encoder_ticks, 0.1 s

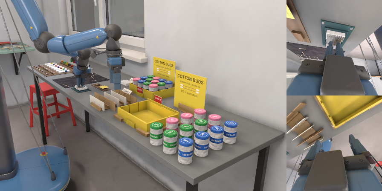R joints 26 16 89 0 -105 -26, 483 -416 162, 0 0 -100, 0 -100 0, 94. L joints -38 6 75 -13 -102 -33, 353 68 33, -14 40 -91, -94 -34 0, 13. Torso joints 736. Base. Camera 275 -1599 511, 26 91 -32, 96 -28 -1
2349,2227,3065,2048,852,1747,94,1618,2121,2898,1895,885,1676,13,736,0,0,2048

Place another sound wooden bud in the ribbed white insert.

2349,2227,3065,2048,852,1747,94,1618,2119,2911,1894,874,1674,13,736,0,0,2048
